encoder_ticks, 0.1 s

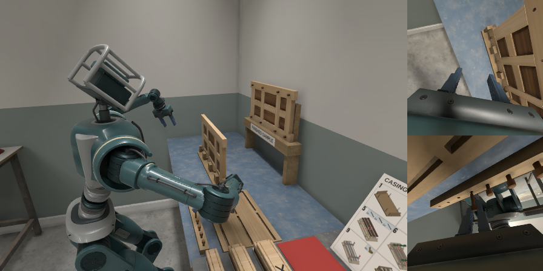R joints 73 52 -97 99 127 -81 74, 314 -162 72, -62 46 -64, -60 -80 0, 11. L joints 87 86 -64 122 84 -94 79, 407 402 294, 40 10 -91, 66 -72 21, 59. Torso joints 335. Base. Camera -16 -929 692, 42 85 -33, 89 -45 -3
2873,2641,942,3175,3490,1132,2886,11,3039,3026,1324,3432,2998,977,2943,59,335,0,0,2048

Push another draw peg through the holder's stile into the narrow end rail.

2907,2651,937,3195,3511,1120,2904,0,3040,3025,1324,3431,2999,976,2943,59,335,0,0,2048
